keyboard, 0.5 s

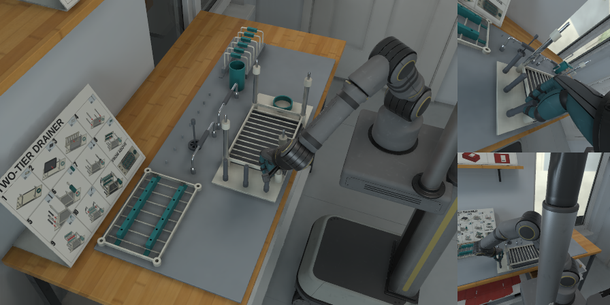R 111 1036 865, 0 100 3, -41 -3 91, 6, tips 13 29 104, 20 47 105, 5 48 105. Base. Camera 1141, 0 74 67, 100 0 0

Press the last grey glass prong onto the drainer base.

> f5 x6
